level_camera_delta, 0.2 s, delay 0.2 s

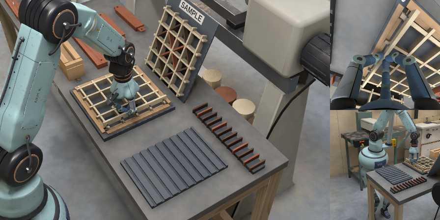R -135 1033 1024, 4 100 -2, -54 3 84, 2, tips 0 -11 146, 5 6 144, -5 6 143. Base. Camera 1092, 0 71 70, 100 1 0

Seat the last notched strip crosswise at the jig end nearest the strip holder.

R500510500500500500522t500526484i476483478m525483477 B500500500
